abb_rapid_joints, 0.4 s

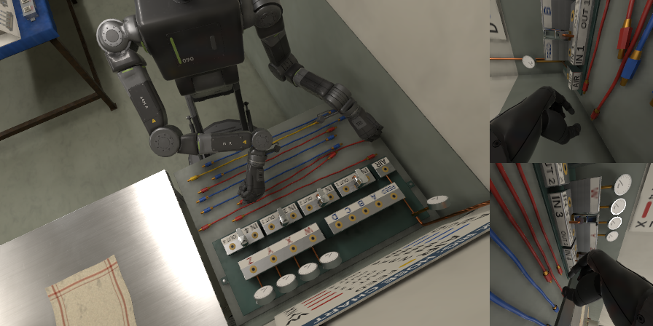R joints 56 -6 -87 75 2 -106 45, 472 22 66, 16 -70 -69, 98 22 0, 10, tips 15 29 124, 16 64 126, 6 43 74, -10 41 66, -22 40 59. L joints -6 14 28 115 -8 -63 -33, 357 549 67, -4 72 -69, -100 -5 0, 11, tips 16 -29 124, 15 -65 126, 6 -43 74, -10 -40 66, -21 -39 60. Torso joints 390. Base. Camera 758 26 1076, -37 3 -93, 24 97 -7
T_ROB_R: MoveAbsJ [55.6,-5.7,-87.5,75.1,1.7,-106.4,45.5], vmax, fine, tool0;
T_ROB_R: g_MoveTo 9.7;
T_ROB_R: Set_thumb [14.8,29.2,124.5];
T_ROB_R: Set_index [15.5,64.5,125.8];
T_ROB_R: Set_middle [6.5,43.3,74.1];
T_ROB_R: Set_ring [-9.9,40.7,65.7];
T_ROB_R: Set_little [-21.7,39.5,59.3];
T_ROB_L: MoveAbsJ [-5.9,13.6,27.9,114.5,-8.1,-63.3,-33.2], vmax, fine, tool0;
T_ROB_L: g_MoveTo 10.5;
T_ROB_L: Set_thumb [15.5,-28.7,124.0];
T_ROB_L: Set_index [15.3,-65.1,125.8];
T_ROB_L: Set_middle [6.3,-43.3,74.2];
T_ROB_L: Set_ring [-10.2,-39.9,65.7];
T_ROB_L: Set_little [-21.3,-38.7,59.5];
Set_torso [390.5];
Set_base [0.0,0.0,0.0];

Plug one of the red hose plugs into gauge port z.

T_ROB_R: MoveAbsJ [54.3,-2.6,-87.9,75.5,0.9,-104.0,46.2], vmax, fine, tool0;
T_ROB_R: g_MoveTo 0.0;
T_ROB_R: Set_thumb [14.9,37.8,124.5];
T_ROB_R: Set_index [16.5,54.0,125.9];
T_ROB_R: Set_middle [6.4,43.4,73.7];
T_ROB_R: Set_ring [-9.9,40.7,65.8];
T_ROB_R: Set_little [-21.5,39.6,59.4];
T_ROB_L: MoveAbsJ [-6.2,13.2,27.8,113.3,-8.6,-61.6,-32.8], vmax, fine, tool0;
T_ROB_L: g_MoveTo 10.2;
T_ROB_L: Set_thumb [15.4,-28.7,124.0];
T_ROB_L: Set_index [15.2,-64.9,125.8];
T_ROB_L: Set_middle [6.2,-43.3,73.9];
T_ROB_L: Set_ring [-10.4,-40.0,65.2];
T_ROB_L: Set_little [-20.8,-38.8,58.9];
Set_base [0.0,0.1,0.0];
